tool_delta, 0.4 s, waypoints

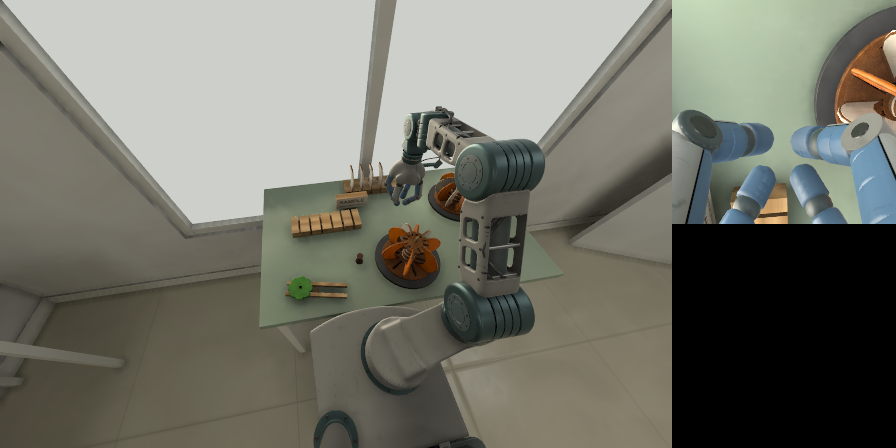R 229 586 553, 1 100 -8, -60 -6 -80, 25, tips 0 -24 157, 21 0 157, 0 20 157, -22 0 157. Base. Camera 726, 0 80 60, 100 0 0

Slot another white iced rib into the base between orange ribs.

R393400481515486498490t500505499i494500497m500494497r507500497
